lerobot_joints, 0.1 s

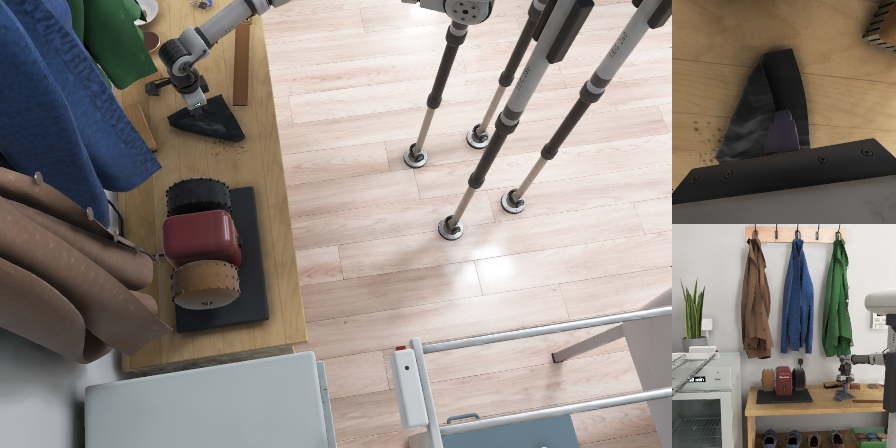R joints 40 87 -102 55 -86 79 -171, 888 -144 818, 0 -1 -100, 12 -99 1, 0. Torso joints 658. Camera 876 770 2147, -15 -34 -93, -93 36 1
{"j1.pos": 39.5, "j2.pos": 87.0, "j3.pos": -102.3, "j4.pos": 55.2, "j5.pos": -86.0, "j6.pos": 78.5, "j7.pos": -171.3, "grip.pos": 0, "t1.pos": 658.2}

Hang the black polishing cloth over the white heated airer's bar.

{"j1.pos": 40.5, "j2.pos": 87.2, "j3.pos": -102.2, "j4.pos": 55.0, "j5.pos": -85.8, "j6.pos": 78.7, "j7.pos": -170.9, "grip.pos": 21, "t1.pos": 658.3}
